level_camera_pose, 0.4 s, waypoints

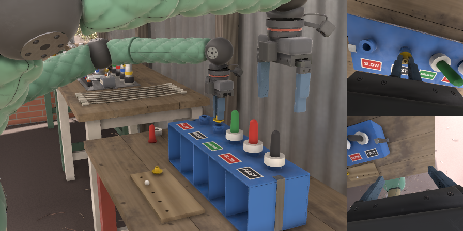R 205 211 794, 0 100 0, 37 0 -93, 110. L 139 401 1309, 0 100 0, 37 0 -93, 15. Base. Camera 611, -1 29 96, 100 2 0
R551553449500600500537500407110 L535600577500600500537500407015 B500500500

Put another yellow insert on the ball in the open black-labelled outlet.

R551553448 L535603577500600500537500407000
